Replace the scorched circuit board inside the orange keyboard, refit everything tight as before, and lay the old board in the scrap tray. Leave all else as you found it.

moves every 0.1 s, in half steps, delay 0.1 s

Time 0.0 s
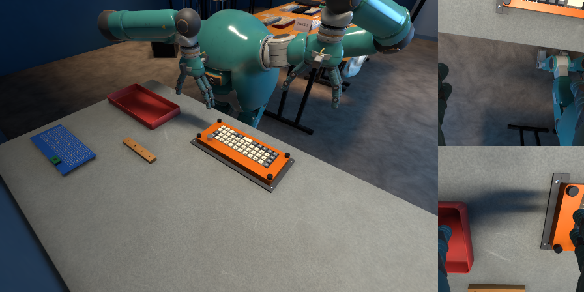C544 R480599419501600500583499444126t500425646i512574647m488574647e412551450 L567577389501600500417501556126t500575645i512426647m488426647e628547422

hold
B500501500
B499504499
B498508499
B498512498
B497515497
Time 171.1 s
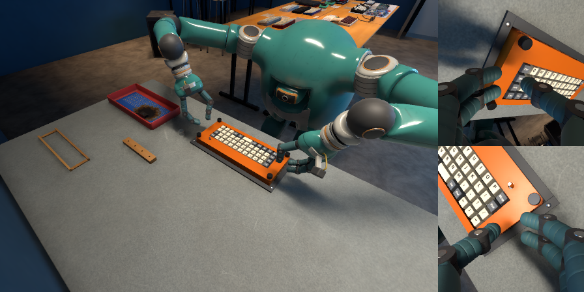C544 R488607398535590474413521455021t500480646i512518647m488518646e451561487 L549608349466589530408461509020t500519645i512482647m488482647e642566332

R498502490474408534500e499510472 L490502497510450476500
R498502490476406533500e500508470 L490502497510448476500
R499502488476404533500e500508470 L490500497508448475500
R499502488478404529500e500508469 L491502495507448477500
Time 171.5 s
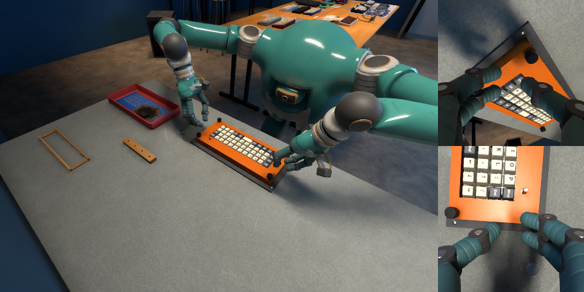C544 R487607396528593479463490408021t500480646i512518647m488518646e451563480 L547609348472593524407480470020t500519645i512482647m488482647e637564331

R498502490481404528500e501508471 L491502495507448479500
R498502490481402528500e503508468 L490502497505448478500
R498502490484402528500e503508468 L490500497504446479500
R498502490487402525500e504504471 L491502495504446479500
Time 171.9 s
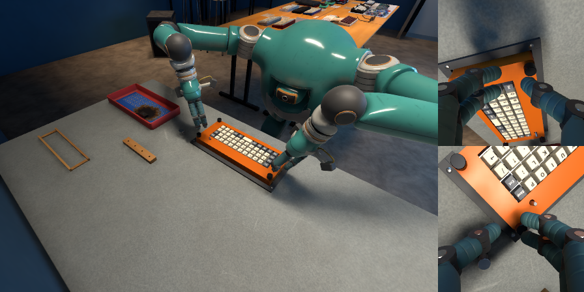C544 R487608394522596484538476411021t500480646i512518647m488518646e451565474 L545609347479596518425495435020t500519645i512482647m488482647e630562330

R498502490488400523500 L491502495503446481500
R499502488488398523500 L488500496502446483500
R498506490491398522500 L490506497502446483500
R499500488494400520500 L491502495499446484500
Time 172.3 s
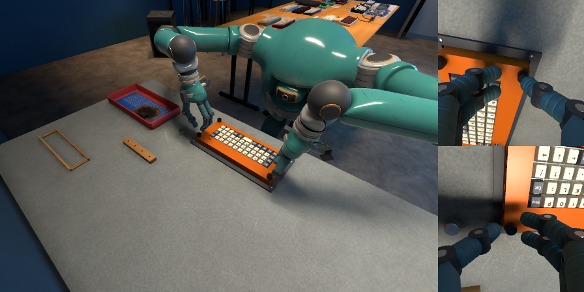C544 R486609392516598488588481456021t500480646i512518647m488518646e452566469 L543610346485598513453505412020t500519645i512482647m488482647e626560330

R501500489495398518500e507500470 L491500495498444483500
R499502488496398516500e507496474 L491502495497444485500
R498502490498398517500 L490502497496444487500
R498500490499398515500 L490500497495444488500
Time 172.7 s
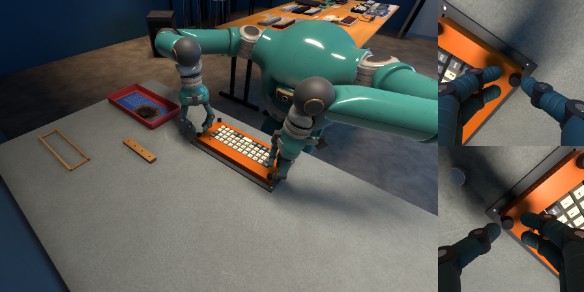C544 R486609390507600495591496541021t500480646i512518647m488518646e454567461 L541610345493600506499506400020t500519645i512482647m488482647e618558331

R498502490503398513500 L490502497495444488500
R500502491503410511500 L491502495496452491500e475486505
R499502493504428509500 L493502496495462493500
R500502496504454505500 L496500498496474495500
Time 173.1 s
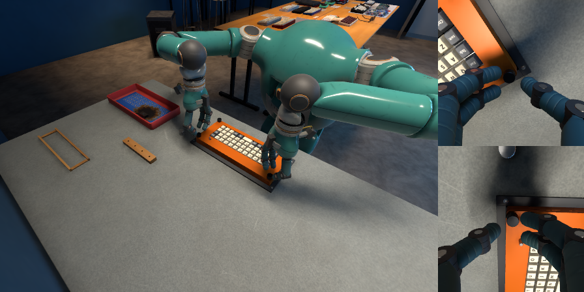C544 R485609388501600499546500589021t500480646i512518647m488518646e456568455 L539611344499600501536501407020t500519645i512482647m488482647e612556332

R501500498502482501500
hold
hold
R500516500e498502504 L500516500
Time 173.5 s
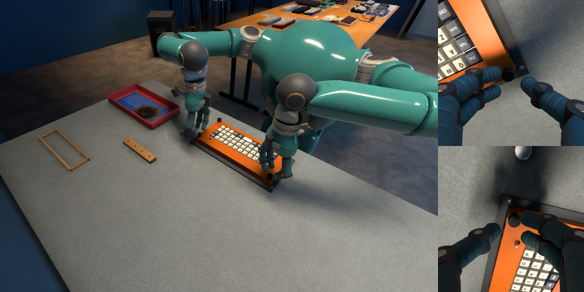C544 R486609388500600500538500592021t500480646i512518647m488518646e456568455 L539610344500600500540500408020t500519645i512482647m488482647e612556332

R499532502e497510505 L500532500
R499530502e498512504 L501530498
R500518500e499508502 L500516500
Re500504500
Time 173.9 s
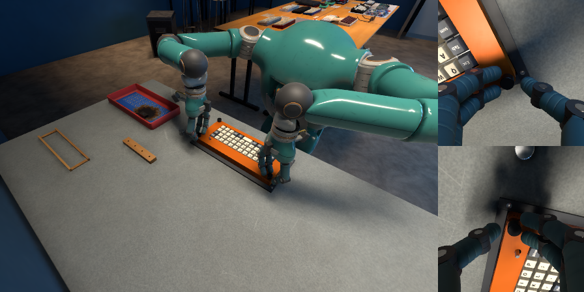C544 R485615388500600500538500592021t500480646i512518647m488518646e456570455 L539616344500600500540500408020t500519645i512482647m488482647e612558331

L500502500
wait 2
R500498500t500505500i500495500m500496501 L501498498t500495500i500504500m500504500
R500496500 L501494498
R500496500t500505500i500495500m500495500 Lt500495500i500505500m500505500
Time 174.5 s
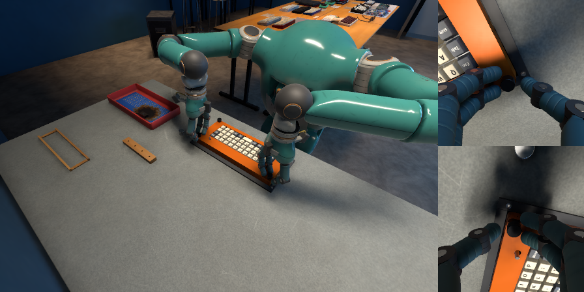C544 R486615388500600500538500592018t500482646i512516647m488517647e456570455 L539616344500600500540500408017t500517646i512483647m488483646e612558331

Rt500505500i500495500m500494500 Lt500495500i500505500m500505500
Rt500505500i500495500m500494500 Lt500495500i500505500m500502500
Rt500505500i500494500m500494500 Lt500495500i500505500m500499500
Rt500502499i500498499m500497499 Lt500499499i500501499m500502499
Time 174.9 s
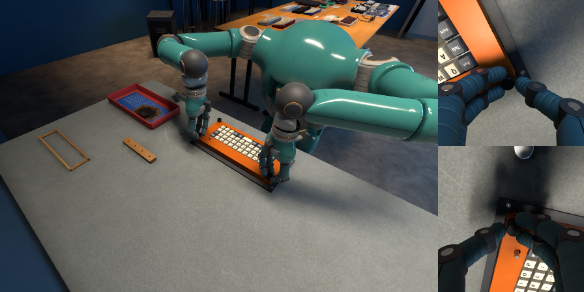C544 R486614388500600500538500592008t500487646i512512648m488512648e456570455 L539615344500600500540500408008t500512646i512488647m488486647e612558331

Rt500506497i500495497m500495497 Lt500496498i500504498m500506498
Rt500510495i500492496m500492496 Lt500493496i500506497m500509497
Rt500511495i500491496m500491496 Lm500508498
R500498500500508500500m500491496 L500498500500508500500
R500498500499548502500 L498498499500548500500
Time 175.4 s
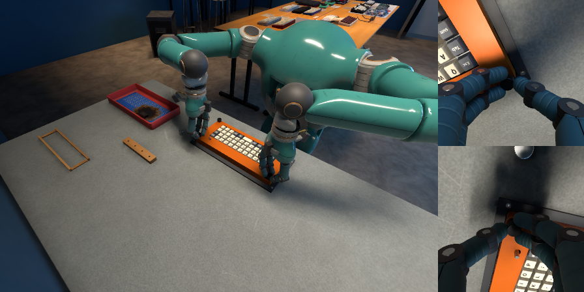C544 R486614388500600500539500592006t500489645i512511646m488511647e456570455 L539615344500600500539500408006t500511645i512488646m488487647e612558331

R497498501499590502500 L496498500500590500500
R497498501498608499500e499490506 L496498500500608500500t500493497i500506498
R499498502498612499500 L496500500500612500500t500492497m500507497
R499498502499612502500 L496500503502612501500t500491497i500507498m500508497
